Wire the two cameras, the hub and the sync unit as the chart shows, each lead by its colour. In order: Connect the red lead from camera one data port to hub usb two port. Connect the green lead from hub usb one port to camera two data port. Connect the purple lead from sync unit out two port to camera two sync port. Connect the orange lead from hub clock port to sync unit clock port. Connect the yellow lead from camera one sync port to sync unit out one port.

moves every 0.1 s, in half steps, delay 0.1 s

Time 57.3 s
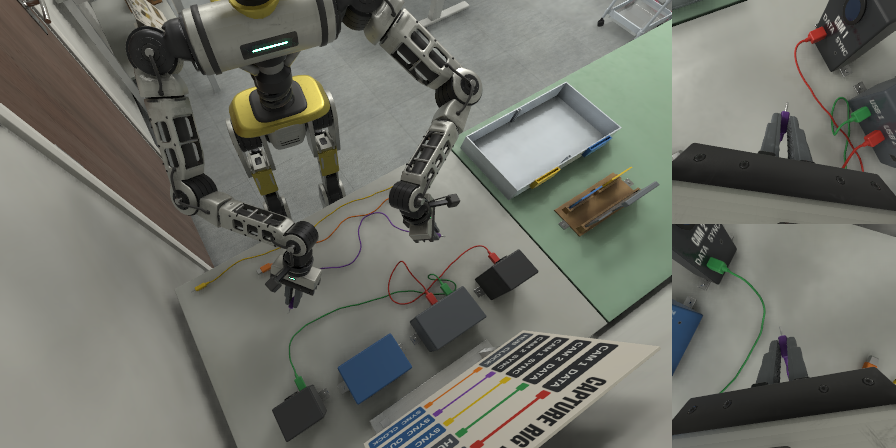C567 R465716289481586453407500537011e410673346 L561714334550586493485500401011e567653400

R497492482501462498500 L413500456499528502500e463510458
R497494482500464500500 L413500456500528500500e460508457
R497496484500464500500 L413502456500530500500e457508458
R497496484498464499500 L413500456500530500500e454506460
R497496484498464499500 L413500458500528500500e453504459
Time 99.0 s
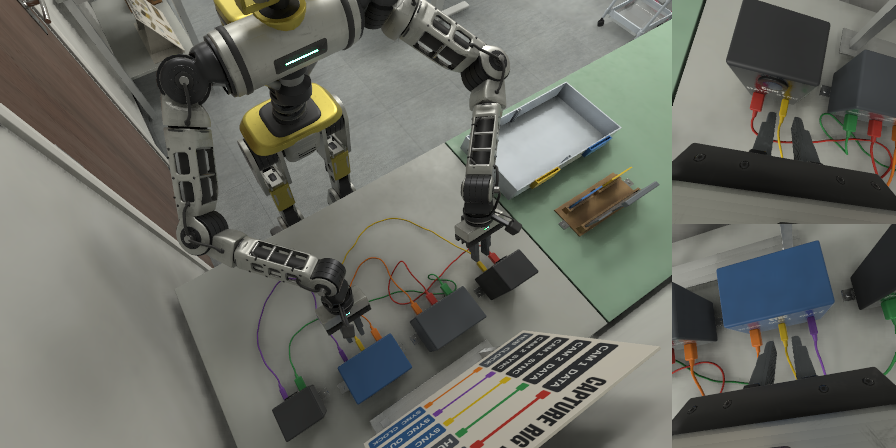C567 R503712271526586456414500449037e423666319 L587712320526586457414500448037e583647411

R466432557 L467430555
R470438550 L471436548
R477448538502500501500 L477448538
R488470521 L488470521
L496490507
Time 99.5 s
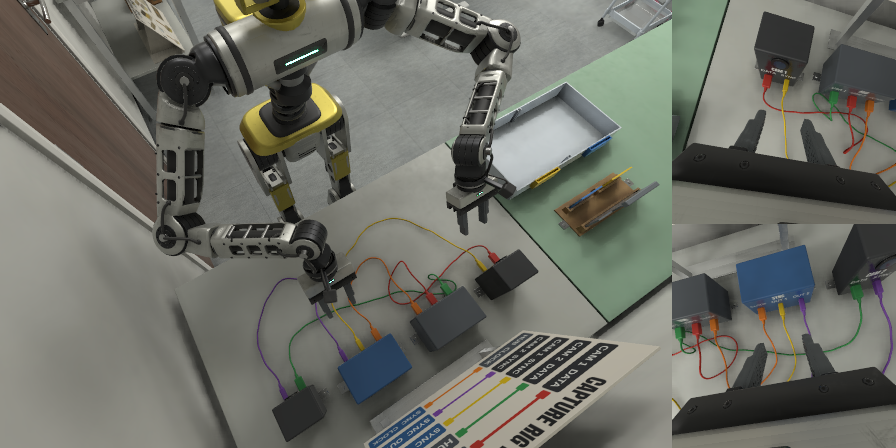C567 R496696283526586456414500449050e412663317 L580696332526586456414500448050e589641424

hold
hold
hold
hold
hold
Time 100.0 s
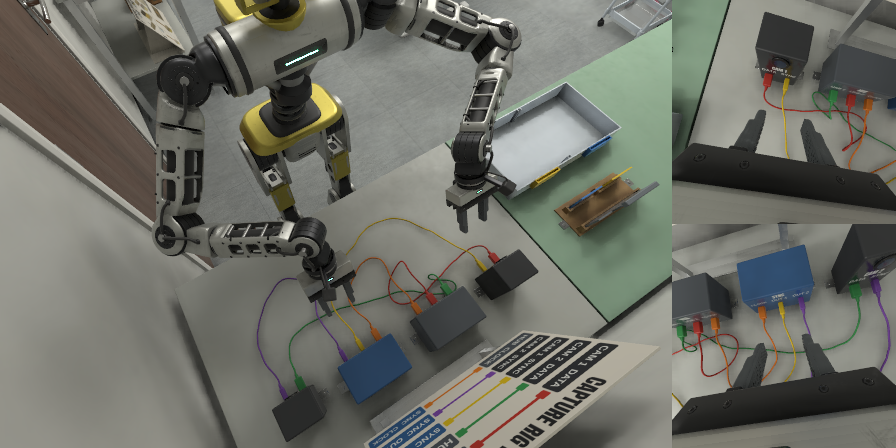C567 R496695284526586457414500449050e412663317 L579695333526586457415500448050e589640424

hold
hold
hold
hold
